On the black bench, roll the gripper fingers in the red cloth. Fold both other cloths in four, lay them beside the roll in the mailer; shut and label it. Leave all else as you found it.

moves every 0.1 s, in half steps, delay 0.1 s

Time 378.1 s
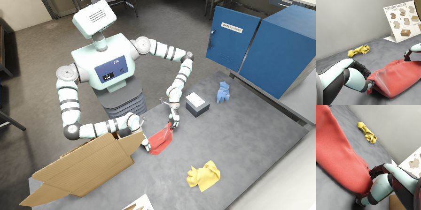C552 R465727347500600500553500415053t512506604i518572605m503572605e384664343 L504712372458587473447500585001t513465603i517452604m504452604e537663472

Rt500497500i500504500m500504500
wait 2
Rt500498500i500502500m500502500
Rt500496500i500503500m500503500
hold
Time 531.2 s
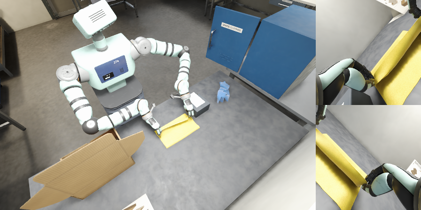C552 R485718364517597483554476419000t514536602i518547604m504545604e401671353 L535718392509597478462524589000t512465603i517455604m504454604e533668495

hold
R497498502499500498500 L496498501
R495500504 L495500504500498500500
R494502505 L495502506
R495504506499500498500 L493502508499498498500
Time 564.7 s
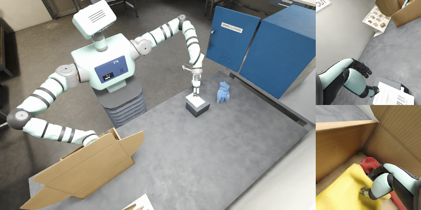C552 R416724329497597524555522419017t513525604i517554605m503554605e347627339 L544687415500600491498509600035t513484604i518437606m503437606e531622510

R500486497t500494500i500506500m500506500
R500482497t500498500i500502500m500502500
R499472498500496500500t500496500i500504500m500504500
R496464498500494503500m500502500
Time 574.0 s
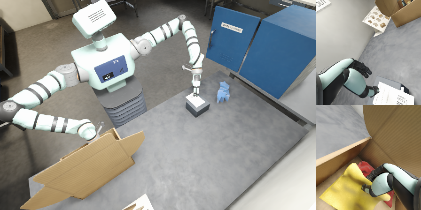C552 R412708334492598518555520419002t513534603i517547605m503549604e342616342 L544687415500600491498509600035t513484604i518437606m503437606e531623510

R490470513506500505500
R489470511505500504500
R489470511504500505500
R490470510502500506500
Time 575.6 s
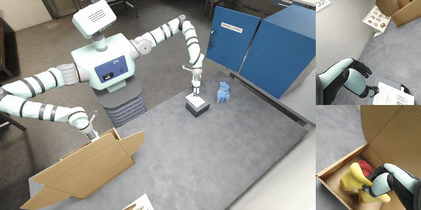C552 R407690340483596524554529421002t513534603i517547605m503549604e335606349 L544687415500600491498509600035t513484604i518437606m503437606e531623510

hold
hold
hold
hold
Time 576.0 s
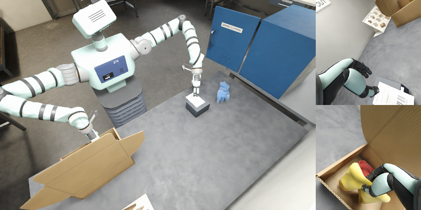C552 R407690340483596524554529421002t513534603i517547605m503549604e335606349 L544687415500600491498509600035t513484604i518437606m503437606e531623510

hold
hold
hold
hold
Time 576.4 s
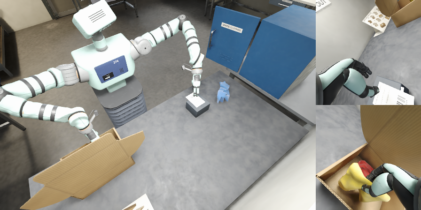C552 R407690340483596524554529421002t513534603i517547605m503549604e335606349 L544687415500600491498509600035t513484604i518437606m503437606e531623510

hold
hold
hold
hold
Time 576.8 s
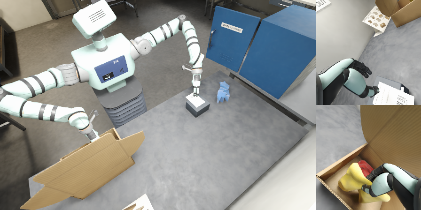C552 R407690340483596524554529421002t513534603i517547605m503549604e335606349 L544687415500600491498509600035t513484604i518437606m503437606e531623510

hold
hold
hold
hold
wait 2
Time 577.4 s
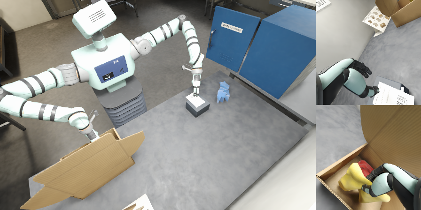C552 R407690340483596524554529421002t513534603i517547605m503549604e335606349 L544687415500600491498509600035t513484604i518437606m503437606e531623510

hold
R498500504501500502500
R495502506502500503500
R491506512505500504500
R491512517508500504500
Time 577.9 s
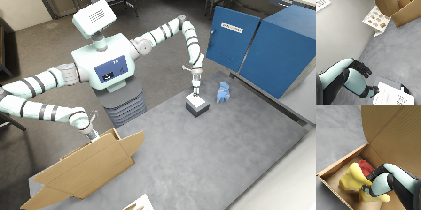C552 R407691341482595525553531421002t513534603i517547605m503549604e336606349 L544687415500600491498509600035t513484604i518437606m503437606e531623510

R491514517508500504500
R491514517508500507500
R491514517508500507500
R493514513508500504500
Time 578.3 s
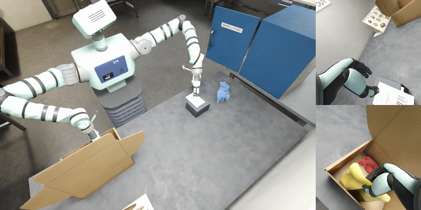C552 R405695345478592531552538423002t513534603i517547605m503549604e338607347 L544687415500600491498509600035t513484604i518437606m503437606e531623510

R494514509
R496514505
R498514501
R499516498
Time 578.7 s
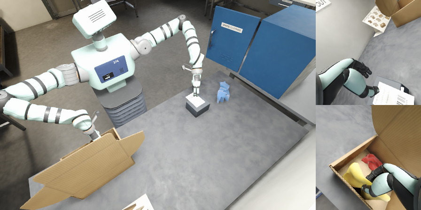C552 R404698346477591534551541425002t513534603i517547605m503549604e339609346 L544687415500600491498509600035t513484604i518437606m503437606e531623510

R500514497
R502508496
R504504492499500498500
R507502490498500497500
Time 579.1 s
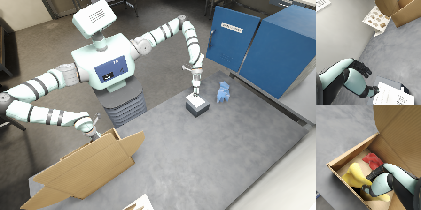C552 R405701345477591534551541425002t513534603i517547605m503549604e340610345 L544687415500600491498509600035t513484604i518437606m503437606e531623510

R507500487e515496496
R507498487499500498500e515496496
R509498488498500497500
R506500488
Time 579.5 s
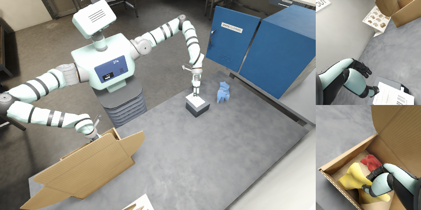C552 R407702342478592533552539424002t513534603i517547605m503549604e342610344 L544687415500600491498509600035t513484604i518437606m503437606e531623510

R507498487
R507498487499500498500
R509500486498502497500
R509504486
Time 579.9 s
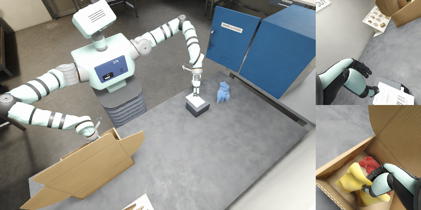C552 R409702339480593532552538424002t513534603i517547605m503549604e344610343 L544687415500600491498509600035t513484604i518437606m503437606e531623510

R508504484499500496500
R508504484499500496500
R508504484
R509506486498502497500
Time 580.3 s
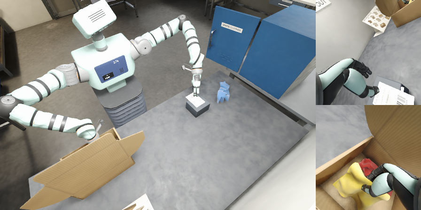C552 R411704335482593531553536423002t513534603i517547605m503549604e346612342 L544687415500600491498509600035t513484604i518437606m503437606e531623510

R511506484
R511504484499500496500
R508506484
R506508485499500496500
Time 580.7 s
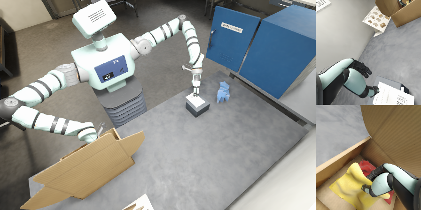C552 R414706331484594531553534423002t513534603i517547605m503549604e348614341 L544687415500600491498509600035t513484604i518437606m503437606e531623510

R507510487499502496500
R506512488499502496500
R506512488
R506512488499500496500
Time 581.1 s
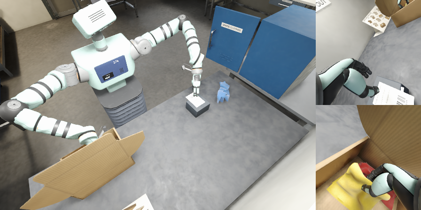C552 R416709328487594531553533422002t513534603i517547605m503549604e349616340 L544687415500600491498509600035t513484604i518437606m503437606e531622510

R507512487499502496500
R506512488499502496500
R506512491499500496500
R504514492499500496500
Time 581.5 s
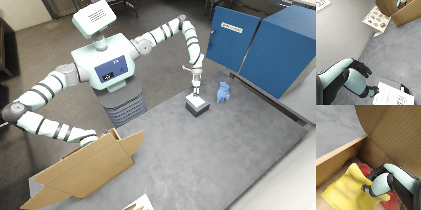C552 R418712325490595531554531422002t513534603i517547605m503549604e351619339 L544687415500600491498509600035t513484604i518437606m503437606e531622510

R504516492498502497500
R505516494496500495500
R502516493
R502516493499502496500
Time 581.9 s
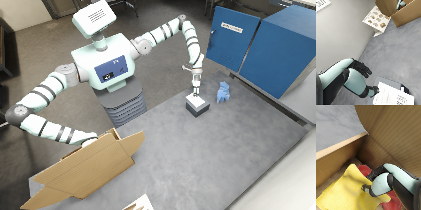C552 R420716323493595529554529421002t513534603i517547605m503549604e352622338 L544687415500600491498509600035t513484604i518437606m503437606e531622510

R502510496
R500504497499500498500
hold
R498498501
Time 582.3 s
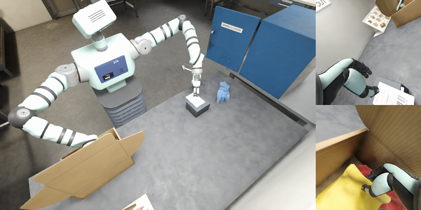C552 R420719322494595529554528421002t513534603i517547605m503549604e353624338 L544687415500600491498509600035t513484604i518437606m503437606e531622510

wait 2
R497498502
R495500504
R493502508
R493502510
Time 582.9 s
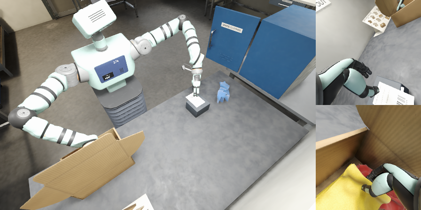C552 R420719322494596529554527421002t513534603i517547605m503549604e352624338 L544687415500600491498509600035t513484604i518437606m503437606e531622510

R493504510
R490504510
R490504510
R491504512
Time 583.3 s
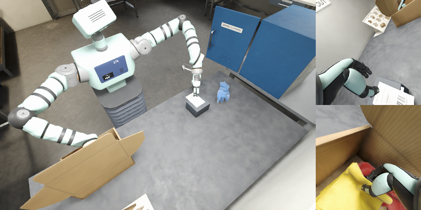C552 R418720325494596529554527421002t513534603i517547605m503549604e351625338 L544687415500600491498509600035t513484604i518437606m503437606e531622510

R492504509
R492504509
R491504512501500502500
R490506510504500502500e504496499
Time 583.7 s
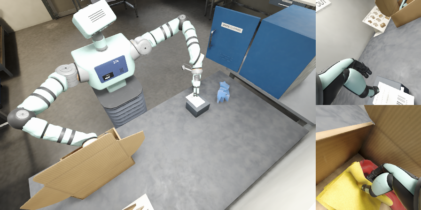C552 R417722327494595529554527421002t513534603i517547605m503549604e350626338 L544687415500600491498509600035t513484604i518437606m503437606e531622510

R492506509504500502500
R492504509502500503500
R492504509502500503500
R493504508504500502500
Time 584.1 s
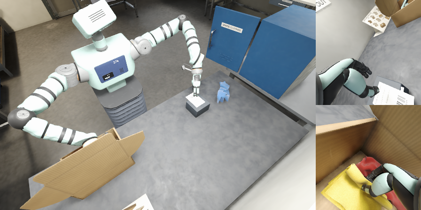C552 R415724328492595531554531421002t513534603i517547605m503549604e350626338 L544687415500600491498509600035t513484604i518437606m503437606e531623510

R493504508
R495502506
hold
hold
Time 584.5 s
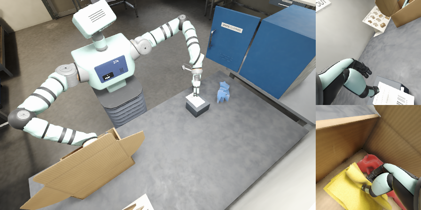C552 R415724329492594533553532422002t513534603i517547605m503549604e350626338 L544687415500600491498509600035t513484604i518437606m503437606e531622510

hold
Rt501511496i500493497m500497499
R498498501t502514494i500491496m500496498
R498496501498500497500t501510496i500493497m500497499
R499496498495500496500t500500499i500500499m500501501
R499496498495500496500t499493501i500504500m500504501
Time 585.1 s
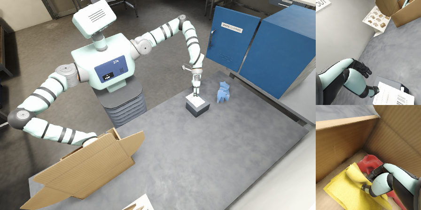C552 R415724329493595531554530421001t513534603i518547604m503548604e349626338 L544687415500600491498509600035t513484604i518437606m503437606e531623510

R500494500495500496500t499492501i500505501
R500494500495500496500t500489502i500508502m500506501
R500494500t500494501i500504501m500503501
R499492498496500498500t500494500i500505500m500505500
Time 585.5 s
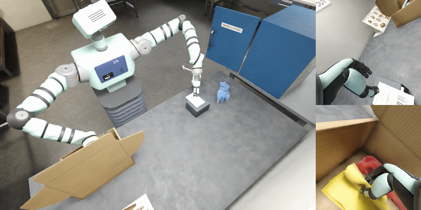C552 R415724329495596528554526420017t513524605i518554606m503554605e348627338 L544687415500600491498509600035t513484604i518437606m503437606e531623510

R500490497t500499500i500501500m500502500
R500486497499500498500t500496500i500505500m500505500
R500480497t500498500i500502500m500502500
R499474498499498498500t500496500i500504500m500504500
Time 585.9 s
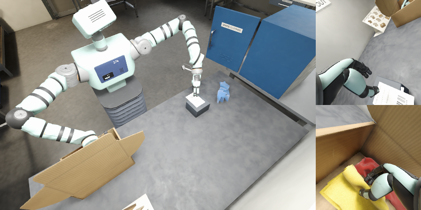C552 R416721328496596527555524420024t513521604i518558606m503558605e347625339 L544687415500600491498509600035t513484604i518437606m503437606e531623510

R497466500498494501500
R496458501498490501500
R493454500498488501500
R493452500498486504500
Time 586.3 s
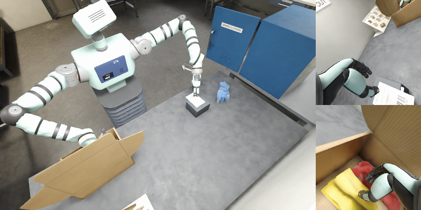C552 R415713328493597525560524423029t512518604i518560606m503560605e344620341 L544687415500600491498509600035t513484604i518437606m503437606e531622510

R493452500498488504500
R493454500498488504500
R493456500498488501500e491474512
R494468502498492501500
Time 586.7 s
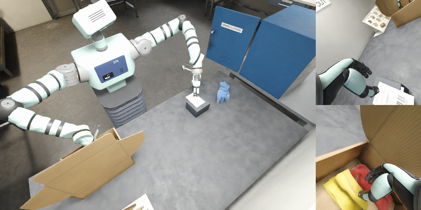C552 R413703327489597522566524429029t512518604i518560606m503560605e341614343 L544687415500600491498509600035t513484604i518437606m503437606e531623510

R497480502498496501500
R497488502501498502500
hold
R497498500500500500500
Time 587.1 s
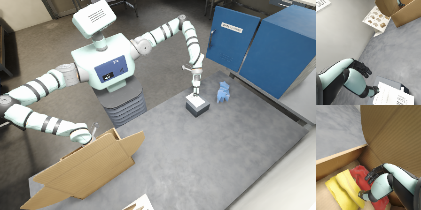C552 R413700328488597522568524431029t512518604i518560606m503560605e341612344 L544687415500600491498509600035t513484604i518437606m503437606e531623510

hold
R498498501
Rt500499500i500501500m500501500
R498498504499494498500
R496500505500488497500t500498500i500502500m500502500
R495502506501480494500t500497500i500503500m500503500
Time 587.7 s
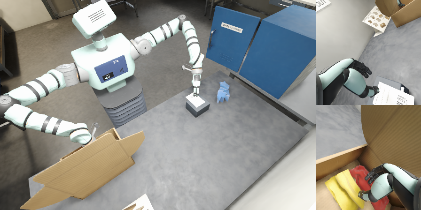C552 R413700328488597521569524432030t512518604i518561606m503561605e340612344 L544687415500600491498509600035t513484604i518437606m503437606e531623510

R493504508500474493500t500498500i500502500m500502500
R493506510500470493500t500496500i500504500m500504500
R493506510500466493500t500498500i500502500m500502500
R493504510500466493500t500495500i500504500m500504500
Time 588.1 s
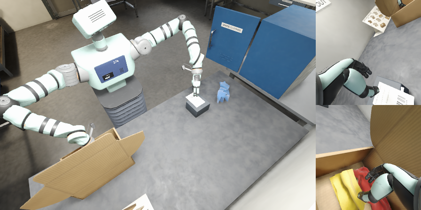C552 R412702329488598519584520449037t512515604i518564606m503564605e337614345 L544687415500600491498509600035t513484604i518437606m503437606e531623510

R493506510501468492500t501498500i500501500m500501500
R494506509501466492500t501495500i500505500m500505500
R493508510501466494500t500498500i500502500m500502500
R493508510500466493500t500494500i500506500m500506500
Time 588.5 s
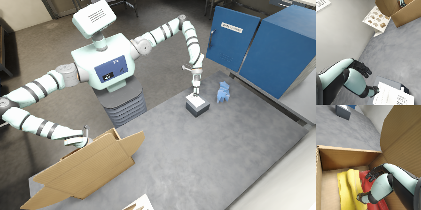C552 R411704331489598516595515472044t513511604i518568606m503568605e334618345 L544687415500600491498509600035t513484604i518437606m503437606e531623510

R494508509501466492500t500498500i500502500m500502500
R493512510502466493500t500494500i500505500m500505500
R493516510504466495500t500498500i500502500m500502500
R493520510504466495500t500495500i500505500m500505500
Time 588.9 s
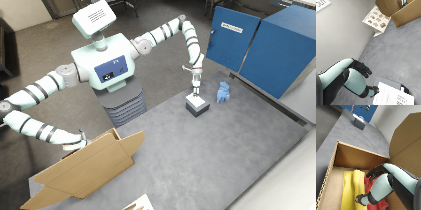C552 R410706333491598515599510494051t513508605i518571606m503571605e333622345 L544687415500600491498509600035t513484604i518437606m503437606e531623510

R494522509504466495500t500497500i500503500m500503500
R494524509506466495500t500495500i500505500m500505500
R496524511506466495500t500497500m500503500
R497524510504466495500t500496500i500504500m500504500e517526489
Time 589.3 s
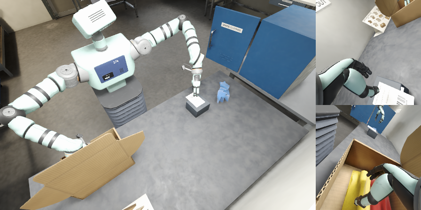C552 R409712335490598516597506524062t513502605i518577606m503577606e334631343 L544687415500600491498509600035t513484604i518437606m503437606e531623510

R496524508504466495500t500497500e521524489
R496524508505468496500t500496500i500503500m500504500
R498522507505472496500
R498520504503482498500
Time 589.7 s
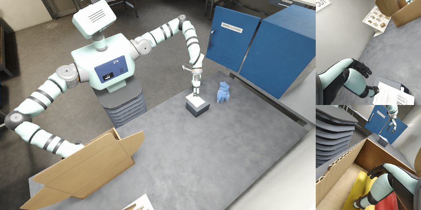C552 R409718337490598517588501547070t512498605i518581606m503581606e339637341 L544687415500600491498509600035t513484604i518437606m503437606e531622510

R498516501
R499514498
R499514498
R500512500e504518499
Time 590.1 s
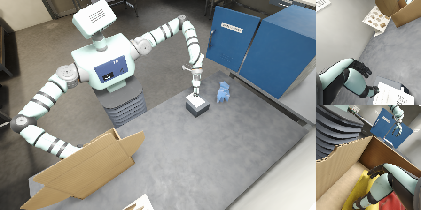C552 R409722337490598518585500552072t512497605i518581606m503582606e341640340 L544687415500600491498509600035t513484604i518437606m503437606e531622510

R502510499e503520500
R500510497m500499500e504516499
R500508497
R500504497
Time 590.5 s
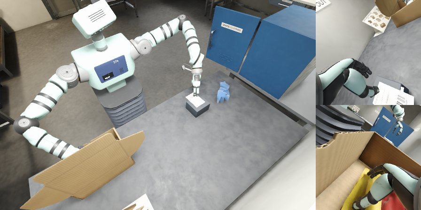C552 R409725336490598518585500552072t512497605i518581606m504582605e341643340 L544687415500600491498509600035t513484604i518437606m503437606e531623510

hold
R499502498
hold
hold
R498500501501500502500m498499500
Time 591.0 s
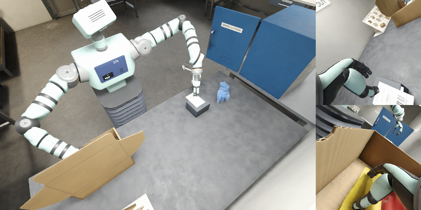C552 R409725336490598518585499552072t512497605i518581606m505582605e341643340 L544687415500600491498509600035t513484604i518437606m503437606e531623510

R498500501502498503500
R497496502504494502500
R495494504507492502500m498499501e509512498
R496496505509490506500
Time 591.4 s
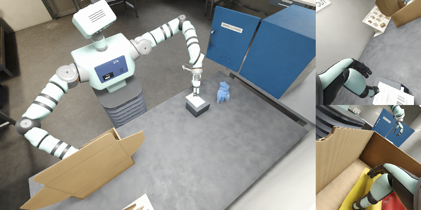C552 R409725336489597520583498555072t512497605i518581606m503582605e342645340 L544687415500600491498509600035t513484604i518437606m503437606e531623510

R495498506510486507500e516524498
R496500505509486506500e514526499
R497500502505490504500
R498502501m500501500e507514500
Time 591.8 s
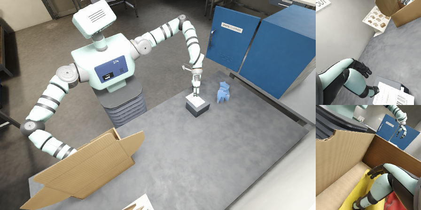C552 R408725337483595526579497562071t512497605i518581606m502581606e345648340 L544687415500600491498509600035t513484604i518437606m503437606e531623510

R498504501501498502500m501501500e504516502
Re501514502
hold
R498502501
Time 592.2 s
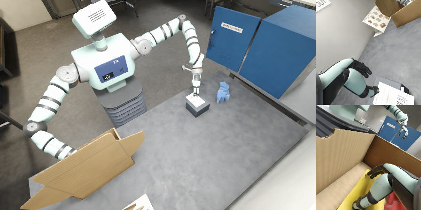C552 R409725337482595527577497564072t512497605i518581606m503581605e345651340 L544687415500600491498509600035t513484604i518437606m503437606e531622510

hold
hold
R496502505m500501500
hold
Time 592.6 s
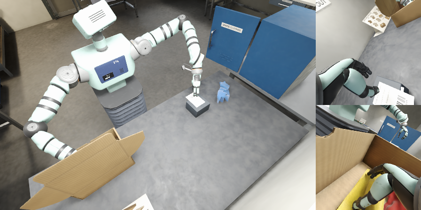C552 R409725337482595527577497564072t512497605i518581606m503581605e345651340 L544687415500600491498509600035t513484604i518437606m503437606e531622510

R495502506
R492500509501502502500
R490500510
R490500510m501501501
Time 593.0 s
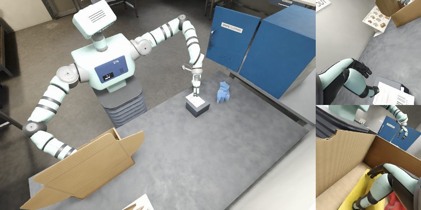C552 R408726338482594528578496563072t512497605i518581606m503582605e344651340 L544687415500600491498509600035t513484604i518437606m503437606e531622510

R492500509
R493500510501500502500
R493500510
R493500510t500501500i500501499
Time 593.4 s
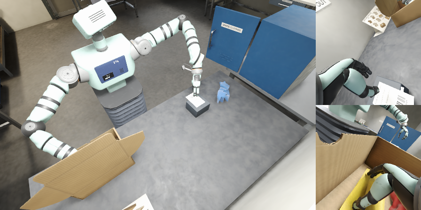C552 R407725340482594528578496563073t512497605i518581606m504583605e343651341 L544687415500600491498509600035t513484604i518437606m503437606e531622510

R492500509t500505501i500498500m499498500
R492500509501500502500t500510501i499495501m499496500
R490500510
R490500510t500506500i500497500
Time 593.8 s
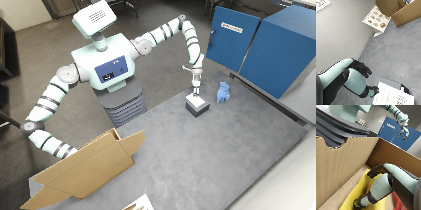C552 R405725341481594529578496563063t512504605i517578606m503581605e341650341 L544687415500600491498509600035t513484604i518437606m503437606e531622510

R493500510501500502500t500501500
R493502510t500498499i500501499
R490502510m500498500
R490500510501502502500
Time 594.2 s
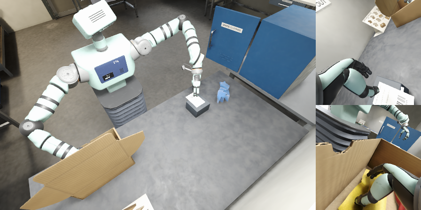C552 R404725343481594530578496563062t512504605i518577606m503580605e340650341 L544687415500600491498509600035t513484604i518437606m503437606e531622510

R493500508m500498500
Ri500499500m500498500
R495500504
hold
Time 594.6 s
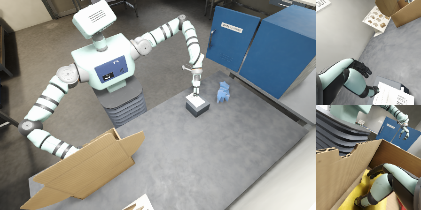C552 R404725344481593530579496562062t512503604i517577606m503579605e339650342 L544687415500600491498509600035t513484604i518437606m503437606e531622510

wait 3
Rt500499500i500501500
Rt500496500i500503500m500501501
Rt500494500i500505500m500503501
Rt500494500i500505500m500504501
R498500501t501495500
